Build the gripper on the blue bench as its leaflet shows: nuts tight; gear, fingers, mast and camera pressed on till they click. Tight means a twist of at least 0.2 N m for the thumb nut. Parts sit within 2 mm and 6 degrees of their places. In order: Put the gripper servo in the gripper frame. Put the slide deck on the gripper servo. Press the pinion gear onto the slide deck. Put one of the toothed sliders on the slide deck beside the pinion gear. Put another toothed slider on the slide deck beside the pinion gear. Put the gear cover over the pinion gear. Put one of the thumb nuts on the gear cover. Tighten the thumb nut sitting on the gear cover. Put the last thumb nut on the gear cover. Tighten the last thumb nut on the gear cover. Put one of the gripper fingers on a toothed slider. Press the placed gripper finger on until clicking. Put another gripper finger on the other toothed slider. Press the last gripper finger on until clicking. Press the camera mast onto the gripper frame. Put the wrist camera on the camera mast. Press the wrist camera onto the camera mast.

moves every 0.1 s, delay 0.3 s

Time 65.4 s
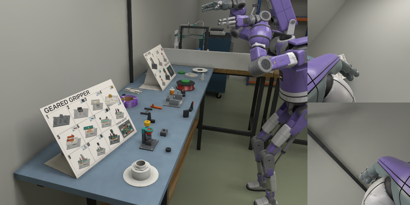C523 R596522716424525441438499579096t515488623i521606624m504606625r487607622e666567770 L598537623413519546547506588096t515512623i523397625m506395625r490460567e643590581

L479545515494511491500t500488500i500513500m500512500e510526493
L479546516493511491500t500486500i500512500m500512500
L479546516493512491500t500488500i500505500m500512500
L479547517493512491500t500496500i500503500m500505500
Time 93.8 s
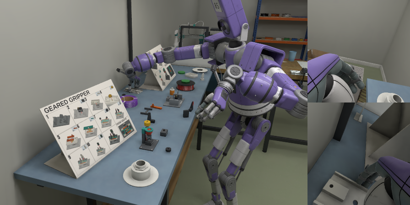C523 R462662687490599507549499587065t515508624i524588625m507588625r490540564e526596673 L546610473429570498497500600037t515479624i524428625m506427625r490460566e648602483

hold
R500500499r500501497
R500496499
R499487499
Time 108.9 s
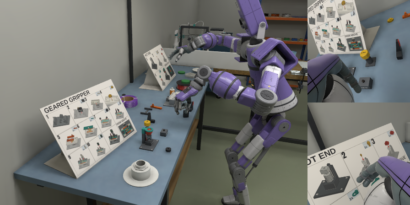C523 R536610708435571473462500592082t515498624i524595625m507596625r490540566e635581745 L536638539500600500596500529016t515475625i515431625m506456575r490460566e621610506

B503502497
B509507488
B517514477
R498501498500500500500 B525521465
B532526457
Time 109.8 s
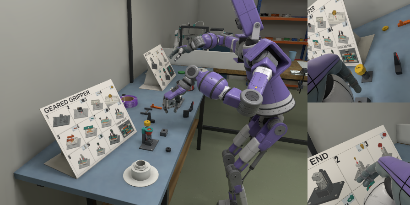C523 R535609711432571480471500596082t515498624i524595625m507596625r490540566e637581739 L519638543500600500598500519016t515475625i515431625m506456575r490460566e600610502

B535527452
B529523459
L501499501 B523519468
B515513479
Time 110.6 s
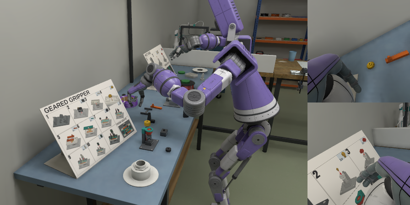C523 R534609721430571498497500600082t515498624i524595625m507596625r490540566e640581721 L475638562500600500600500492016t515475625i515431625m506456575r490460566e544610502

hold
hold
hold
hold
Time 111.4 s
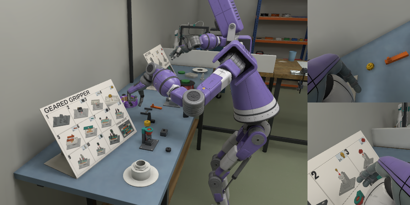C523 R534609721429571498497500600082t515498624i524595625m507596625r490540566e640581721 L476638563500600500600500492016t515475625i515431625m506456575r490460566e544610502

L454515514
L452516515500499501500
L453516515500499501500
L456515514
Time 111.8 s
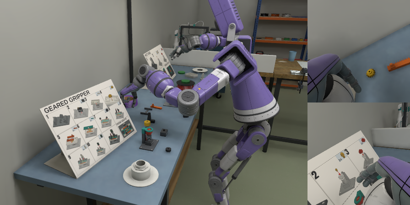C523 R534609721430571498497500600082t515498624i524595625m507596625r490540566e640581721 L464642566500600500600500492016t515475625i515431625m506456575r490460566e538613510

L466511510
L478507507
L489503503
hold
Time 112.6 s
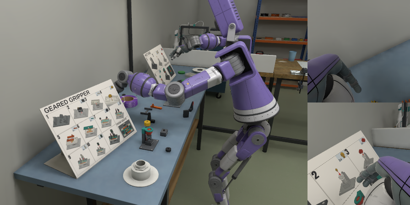C523 R534609721430571498497500600082t515498624i524595625m507596625r490540566e640581721 L438650574500600500600500493016t515475625i515431625m506456575r490460566e527612534

L500520501
L500522501
L501519500
L500510500
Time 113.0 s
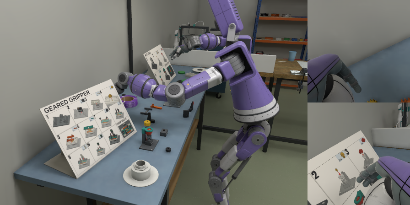C523 R534609721430571498497500600082t515498624i524595625m507596625r490540566e640581721 L438653574500600500600500493016t515475625i515431625m506456575r490460566e527613534

L500505500
hold
hold
hold
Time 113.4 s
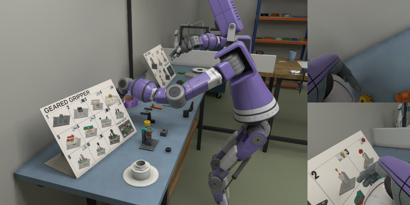C523 R534609721430571498497500600082t515498624i524595625m507596625r490540566e640581721 L438660574500600500600500493016t515475625i515431625m506456575r490460566e528616535

Lt500494500i500504500
hold
Lt500494500i500504500
Lt499495500i500505500
Lt499494500i500505500
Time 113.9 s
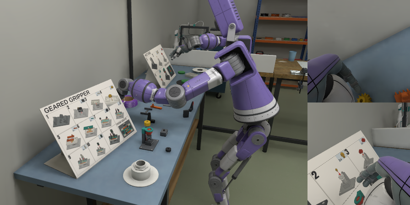C523 R534609721430571498497500600082t515498624i524595625m507596625r490540566e640581721 L438661574500600500600500493015t515474625i515432625m506456575r490460566e528616535

Lt500494500i501506500
Lt500493499i501506500
Lt500492499i500502499
Lt501493498i501507498m500500499
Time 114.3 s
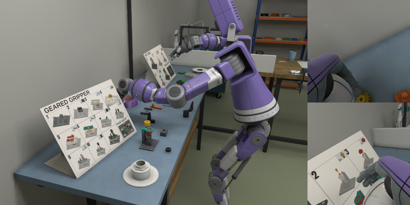C523 R534609721429571498497500600082t515498624i524595625m507596625r490540566e640581721 L438661574500600500600500493007t515468625i515437626m506456575r490460566e528616535

Lt501488496i502512496m500500497r500500497
Lt502484494i503518494
Lm500500497r500500497
Lm500500497r500500497
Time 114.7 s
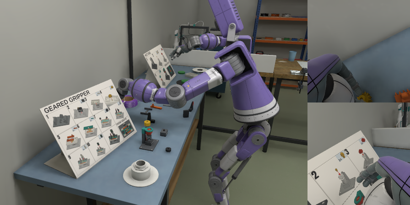C523 R534609721430571498497500600082t515498624i524595625m507596625r490540566e640581721 L438660574500600500600500493003t515465625i515437626m506456574r490460566e528616535

Lm500500497
Lm500500497r500500497
hold
Lm500500497r500499497
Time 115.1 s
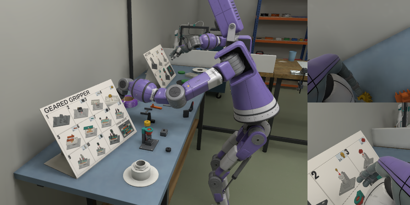C523 R534609721430571498497500600082t515498624i524595625m507596625r490540566e640581721 L438661574500600500600500493003t515465625i516437626m506456570r490460561e528616535

L500500500
L500497500m500500497r500499498
L500490500t501486495i502515495m500500497r500499498
L501481501t501491497i501511497r500499499e497491495
L506477504500502500500t501492497i501510497r500499500
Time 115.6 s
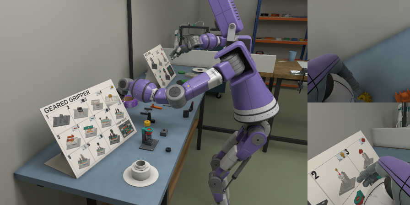C523 R534609721430571498497500600082t515498624i524595625m507596625r490540566e640581721 L438660574500600500600500493003t515465625i516437626m506456566r490459558e528616535

L515476509500506500500m500500501
L528481517500511500500r500500501
L540488524500516499500
L547492529500519499500t501489497i502511497
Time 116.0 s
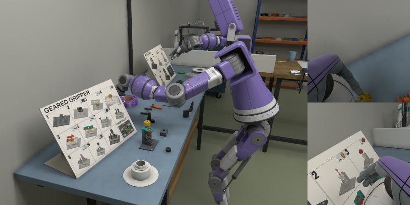C523 R534609721429571498497500600082t515498624i524595625m507596625r490540566e640581721 L439654575500600500600500492004t515465625i516437626m506456563r490458556e527613533

L548494530500519499500t501488496i502513496m500500499r500500499
L550495531500520499500t501486496i502514496m500499499
L550495531500520499500t501485495i502516495r500499499
L549494530500520499500t501484495i502517494e504501494
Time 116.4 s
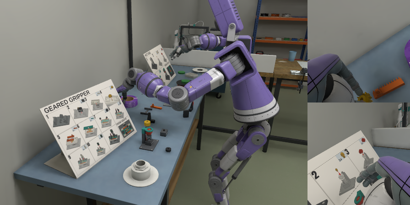C523 R534609721429571498497500600082t515498624i524595625m507596625r490540566e640581721 L454647584499600500596501472004t515465625i516438626m506456564r490458557e531615526

L550494531500520499500e502501497
L549494530500520499500m500500499e501503501
L549496531501520499500e500505505
L549494531501520499500
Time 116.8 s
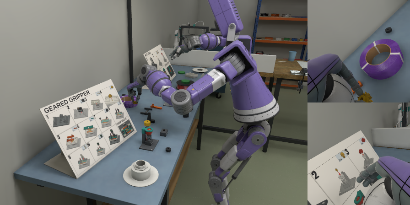C523 R534609721429571498497500600082t515498624i524595625m507596625r490540566e640581721 L476645597499600499584500445004t515465625i516438626m506455563r490457556e534617522

L550494531500520499500t501485495i502514495
L549494531500520499500t501484495i502516495
L548494530500519499500t502483494i503517494
L549494530500519500500t501485495i502515495
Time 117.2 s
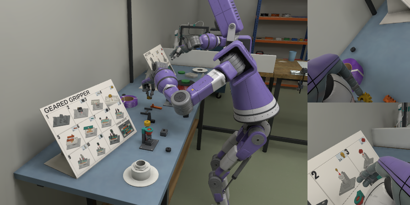C523 R534609721430571498497500600082t515498624i524595625m507596625r490540566e640581721 L497643610499600500564500423004t515466625i515438626m506455562r490457556e534619524

L549494530500520499500t501490497i502510497
L545496528500518499500t501492498i502509498m500500501
L541499526500516500500m500500502r500501501
L532505520500513500500i501509497m500501502
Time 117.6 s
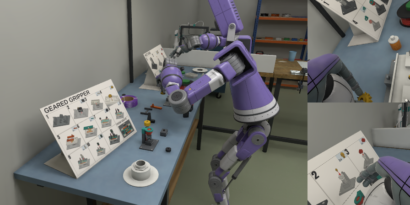C523 R534609721430571498497500600082t515498624i524595625m507596625r490540566e640581721 L518640623499600500539500408004t515465625i515438626m506455562r490457556e532621532

L518512511500508499500r500501502
L507515504t501491497r500500501
L502514501
L500508500501500500500
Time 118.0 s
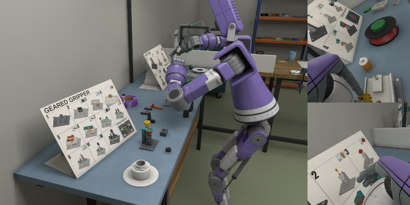C523 R534609721430571498497500600082t515498624i524595625m507596625r490540566e640581721 L535640634499600499516500401004t515466625i516438626m507455564r490458557e531623543

L500504500
hold
hold
hold
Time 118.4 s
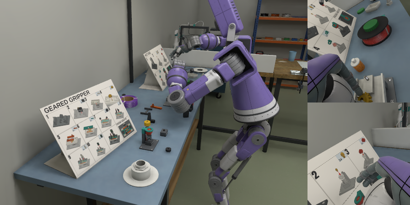C523 R534609721430571498497500600082t515498624i524595625m507596625r490540566e640581721 L537645635500600500514500401004t515466625i516438626m507456564r490458558e533626543

L499500499500500499500
L498501499
L498503499500501498500
L499504499
L499503499
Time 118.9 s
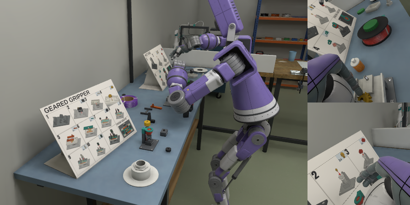C523 R534609721430571498497500600082t515498624i524595625m507596625r490540566e640581721 L537645635501600500514500401004t515466625i516438626m507456564r490458558e533626543

L500502499
hold
L500501500
hold
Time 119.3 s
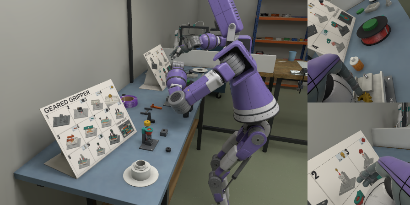C523 R534609721430571498497500600082t515498624i524595625m507596625r490540566e640581721 L536647635502600500513500401004t515466625i516438626m507456564r490458558e533626542

hold
hold
L501499500
L501500500500500499500
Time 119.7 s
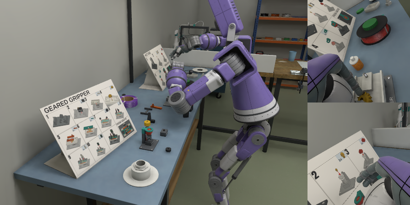C523 R534609721430571498497500600082t515498624i524595625m507596625r490540566e640581721 L536647635502600500513500401004t515466625i516438626m507456564r490458558e533626542

hold
hold
hold
L500501500500499500500
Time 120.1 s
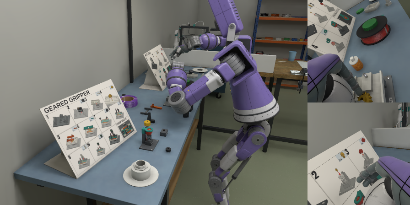C523 R534609721430571498497500600082t515498624i524595625m507596625r490540566e640581721 L537647635503600500513500401004t515466625i516438626m507456564r490458558e533626542

L500502500
L500503500
L500504500
L500505500
L499504500
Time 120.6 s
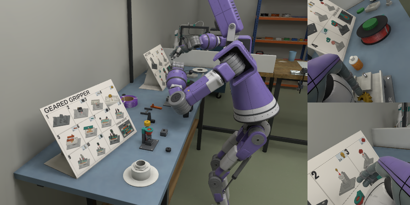C523 R534609721430571498497500600082t515498624i524595625m507596625r490540566e640581721 L537647635503600500514500401004t515466625i516438626m507456564r490458558e534627541

hold
Lt500489497i501511497
Lt501488496i502512496m500499499r500500499
Lt501486496i502513496
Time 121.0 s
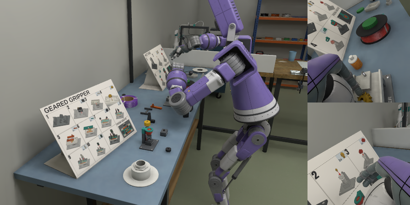C523 R534609721429571498497500600082t515498624i524595625m507596625r490540566e640581721 L537649635503600501514500401004t515466625i516438626m507456564r490458558e534627541

L500503500t501484495i502516495r500499499
L500504500t501483494m500500499
L500506500
L499509500r500500499
L499512499
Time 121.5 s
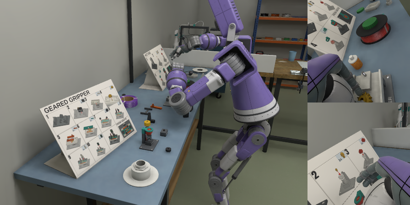C523 R534609721430571498497500600082t515498624i524595625m507596625r490540566e640581721 L537649635503600501514500401004t515466625i515438626m507455564r490457557e534627541

L500513499
L500514499
hold
hold
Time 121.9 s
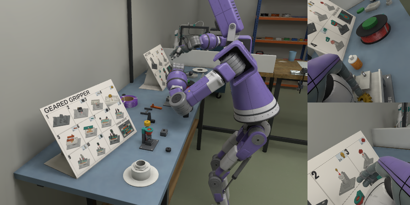C523 R534609721429571498497500600082t515498624i524595625m507596625r490540566e640581721 L537649635503600501514501401005t515466625i515439626m507455563r490457556e534628541

L499512500
L499509500
L499505499
L500501499
L500498499
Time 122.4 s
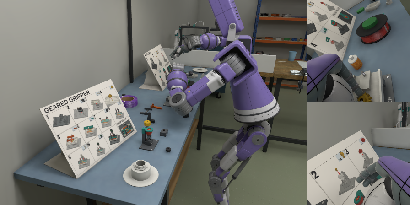C523 R534609721430571498497500600082t515498624i524595625m507596625r490540566e640581721 L537649635502600501514501401005t515467625i515439626m507455563r490457555e534628541

L499496500
hold
L500498500
hold
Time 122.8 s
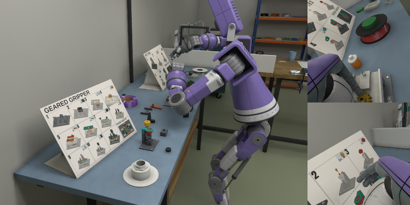C523 R534609721430571498497500600082t515498624i524595625m507596625r490540566e640581721 L537649635503600500514500401004t515466625i515438626m507455563r490457555e534628541

hold
L500501500
L500502500
L500502500
L500502500t501485496i502514495
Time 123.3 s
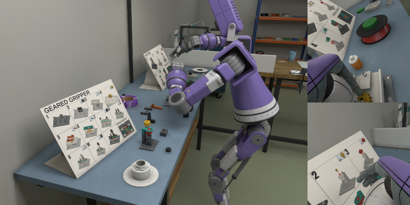C523 R534609721429571498497500600082t515498624i524595625m507596625r490540566e640581721 L537648635503600500514500401004t515466624i515438626m507455563r490457555e534627541

Lt501490498i502510497
Lt501491498i502509498m500500501r500500501
Lr500501502
Li501509497m500500502
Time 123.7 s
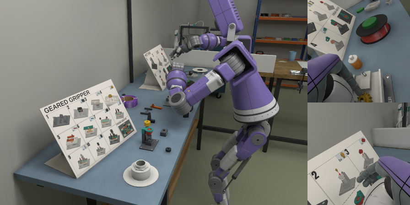C523 R534609721429571498497500600082t515498624i524595625m507596625r490540566e640581721 L537649635503600500514500401004t515466625i515438626m507455563r490457555e534627541

hold
Lt500495498i500505498m500501503r500501502
Lt500503499i500499499m500501505r500501505
Lt500508499i500495499m500501507r500502507
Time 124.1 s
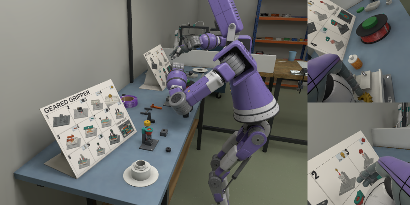C523 R534609721430571498497500600082t515498624i524595625m507596625r490540566e640581721 L536649635503600500514500401004t515466625i516438626m507455564r490458557e534627541

Lt500509500i500494500m500500505r500501506
Lm499499503
Lt500503500m499500502r500500502
Li499498500m500500502
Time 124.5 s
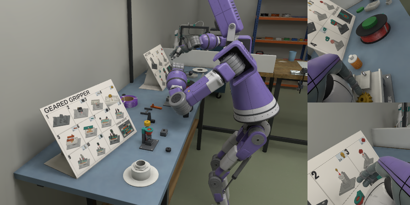C523 R534609721430571498497500600082t515498624i524595625m507596625r490540566e640581721 L537649635503600500514500401010t515470624i516435625m507456571r490460563e534627541

hold
Li499498500m500500501
L500500500t499503501
L500498500i499498501
L500494500
L499487500i500499500
L498481500t500499500i500501500
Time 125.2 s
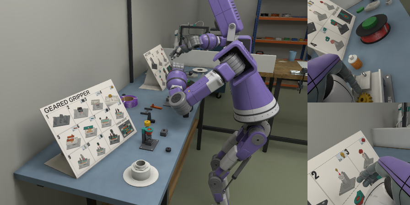C523 R534609721430571498497500600082t515498624i524595625m507596625r490540566e640581721 L537649635503600500514500401013t515473624i515433625m506456574r490460566e534627541

L494478497500498499500
L486479493500495500500i500501500
L472487486500490500500
L461497481500486500500
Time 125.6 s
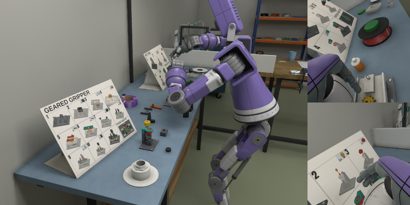C523 R534609721429571498497500600082t515498624i524595625m507596625r490540566e640581721 L536644635503600500514500401017t515475625i515431626m506456574r490460566e532625542

L455504477500484500500
L453507476500484501500
L452507476499483501500e502493480
L450507476499483501500
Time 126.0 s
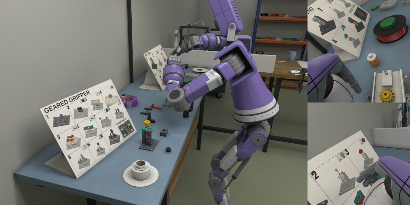C523 R534609721429571498497500600082t515498624i524595625m507596625r490540566e640581721 L525638629503600501527500404015t515474625i515432626m506456574r490460566e531622538

L451506476500483501500
L452507476500483501500
L451507475499482501500
L451507476499483501500
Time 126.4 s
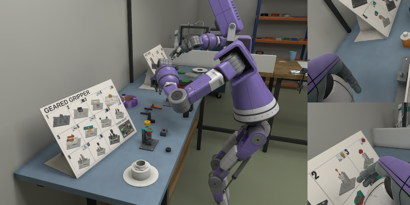C523 R534609721429571498497500600082t515498624i524595625m507596625r490540566e640581721 L505641619503600501550499413015t515474625i515432626m506456574r490460566e532619530

L452507477500483501500
L452507476500483501500
L452507476499483501500
L453507477499483501500
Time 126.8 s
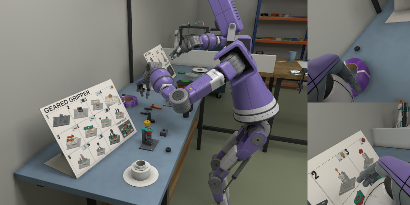C523 R534609721430571498497500600082t515498624i524595625m507596625r490540566e640581721 L484644608502600501570499429015t515474625i515432626m506456574r490460566e532618527

L453506478499483502500
L456505479499485502500
L467505484500488501500
L477503490500492501500
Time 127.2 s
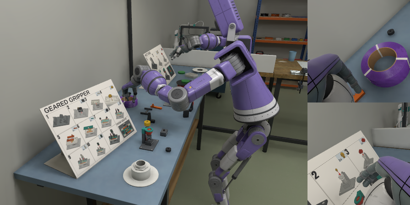C523 R534609721430571498497500600082t515498624i524595625m507596625r490540566e640581721 L463647598502600501586499449015t515474625i515432626m506456574r490460566e530616529

L489501496499496501500
hold
hold
hold
